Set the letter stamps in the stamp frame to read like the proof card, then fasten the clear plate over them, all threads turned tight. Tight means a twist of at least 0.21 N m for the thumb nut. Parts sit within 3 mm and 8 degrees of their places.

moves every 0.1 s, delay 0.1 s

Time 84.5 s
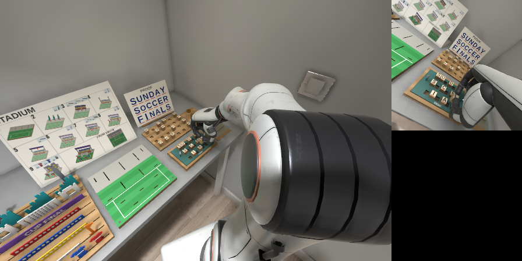C544 R507640388499600501431499572002t525549655i526582657m509563590r486560580l469559572e524530275

hold
R503504498
R505508496499500500500
R504510496
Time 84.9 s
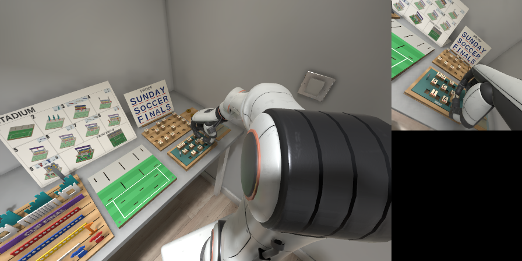C544 R508642387500600500431500572002t525549655i526582657m509563590r486560580l469559572e524530276

R502511497
R501509499
R500506500
R500504500
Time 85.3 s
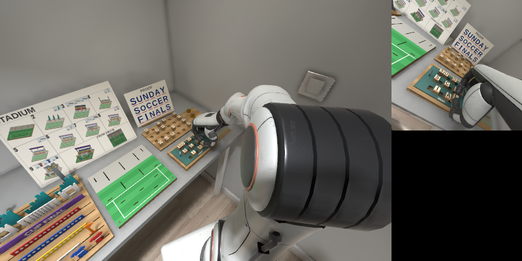C544 R509645386500600499431500572002t525549655i526582657m509563590r486560580l469559572e524530277

R500504499
hold
hold
hold
R501502500
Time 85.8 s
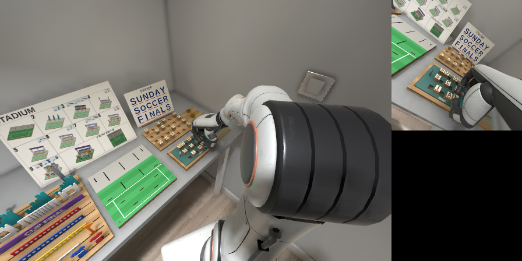C544 R509647386500600499431500572002t525549655i526582657m509563590r486560580l469559572e525530278

R501505500
R501506500
Rt500505498i500495498m500500499r500501499
R500501499t500502499i500498499m500500499
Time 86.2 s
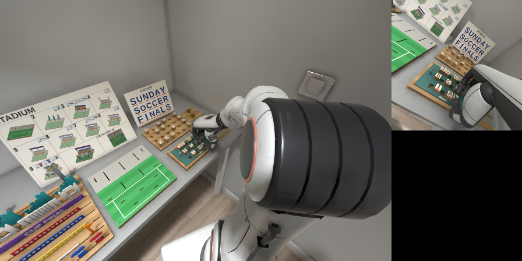C544 R509649386500600499431500572002t525549655i526582657m509564590r486560580l469559572e525530279

Rt500499500i500501500m500500501r500499500
Rt500498500i500502500m500500501r500499500
Rt500498500i500503500
Rt500499500
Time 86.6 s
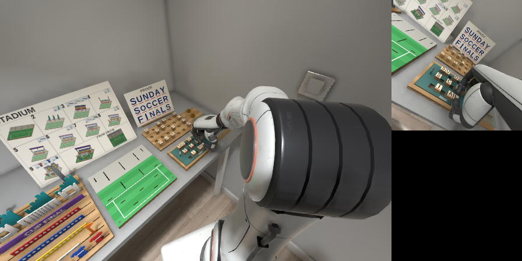C544 R509649386500600500431500572005t525547655i526584657m509563590r486560580l469559572e525530279

R500499500
R500490500
R500481500500501500500i500501501
R497480500500507500500i500501500m500499505r500498503l501498505
R492485500500513499500m500499508r500498509l500498504
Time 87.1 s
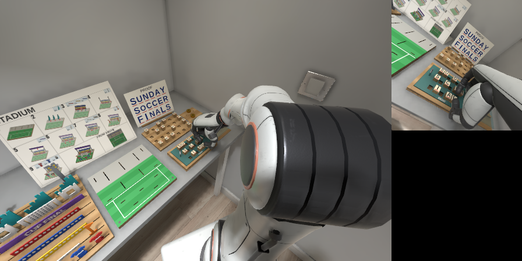C544 R509644386500600500432500573006t524547655i526585657m509563590r486559580l469559572e524530274

R487490500500517499500m500500509r500499507l501497505
R484493501500518500500m500500508r500499504l501498506
R482495501500517500500m500499507r500500503l501500505
R482497500500515499500r500500503l500501504
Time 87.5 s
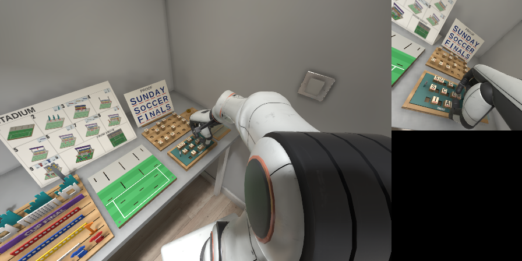C544 R504640387500600499450501586006t525547655i526586657m509563600r486557588l470556579e524530268

R483498500501514500500r500500503l500500503
R483498501501513500500r500500503
R484498501500512500500r500500503
R484499501500512500500l501500501
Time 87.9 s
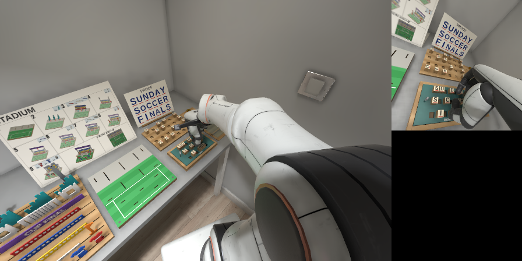C544 R495639387501600499471501596005t525547655i526586657m509561605r486557592l469556584e527531265

R484499500500513500500
R484499500500513500500
R482499501501514500500
R480500501501515500500
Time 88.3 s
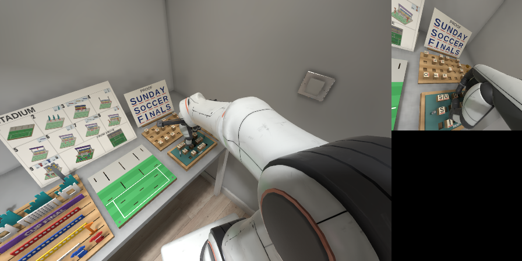C544 R489639387500600499488501599005t525547655i526586657m509561605r486557594l470556585e528530267

R478499501500516500500
R478499502500517500500
R477500502500518500500
R477501502500518500500
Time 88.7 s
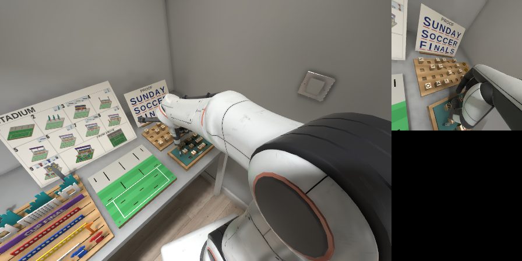C544 R480638388500600499512501599005t525547655i526586657m509561605r486557594l470556585e527530273

R477501501500518500500
R478502501500518500500
R478503501500518500500
R479504501500517500500
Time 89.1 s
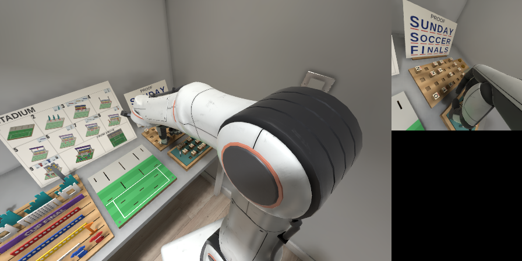C544 R468639388500600500542500591005t525547655i526586657m509561605r486557594l470556585e517531285

R482505501500517499500
R485507500499517500500
R489508500499514500500
R495508500500510500500
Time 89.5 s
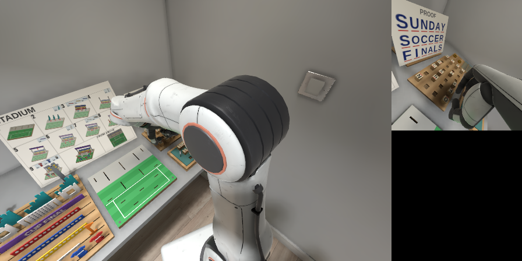C544 R460642389500600500564500577005t525547655i526586657m509561605r486557594l470556585e508533294

R499506500500506500500
hold
hold
hold
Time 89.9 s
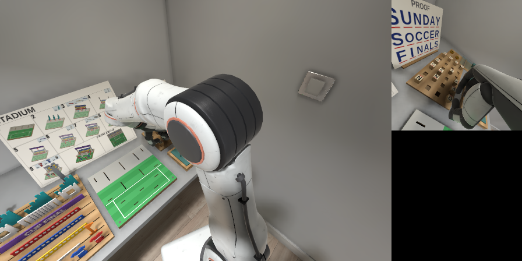C544 R460644389501600500570500571005t525547655i526586657m509561605r486557594l470556585e506534296

hold
R498505502
R496510504500500501500
R497512504
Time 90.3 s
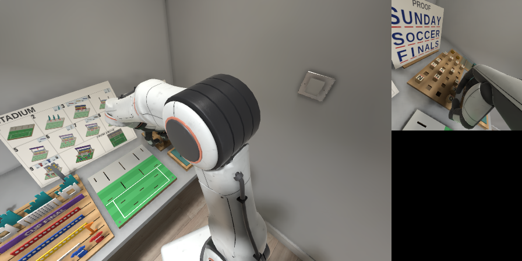C544 R458647390500600499570500572005t525547655i526586657m509561605r486557594l470556585e504535297

R499510502
R500508500
R501505500
hold
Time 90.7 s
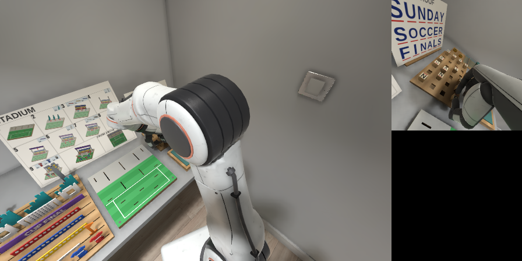C544 R458650390500600500570500572005t525547655i526586656m509561605r486557594l470556585e503536299

Ri499500500
R501500499t500503500i500498500
Rt500505500i500496501
Ri500496501
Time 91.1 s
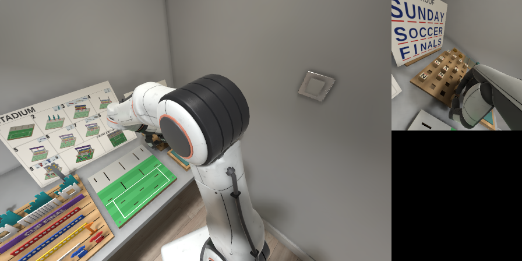C544 R458650390500600500570500572001t525550655i526583656m509561605r486557594l470556585e503536299

Rt500500499i500501500
Rt500502498i500498498m499500500r500500499l500500499
Rt501504497i501496497m500500496r500500496l500500496
Rt501506498i501495498l501500496
